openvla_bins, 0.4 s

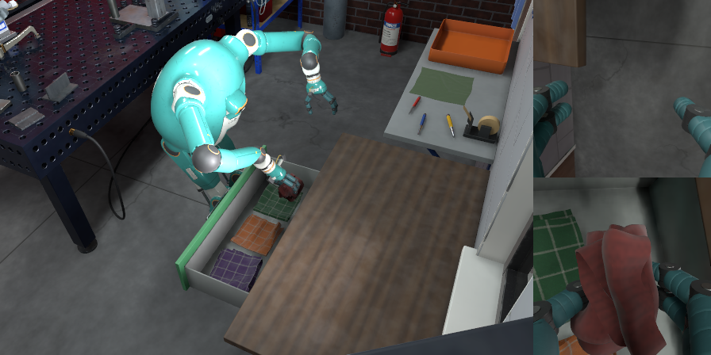R 101 44 1879, 60 56 57, 66 5 -75, 31, tips 0 -26 145, 12 22 146, -12 23 147. L 245 -294 2023, 29 80 52, -85 -3 52, 99, tips 0 58 146, 12 -58 147, -12 -57 147. Base. Camera 2078, -4 -71 -70

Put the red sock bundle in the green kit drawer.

143 154 144 128 128 128 59 128 128 128 128 128 128 128 128 128 128 128 128 128 128 128 200 128 128 128 128 128 128 128 128 128 128 128 128
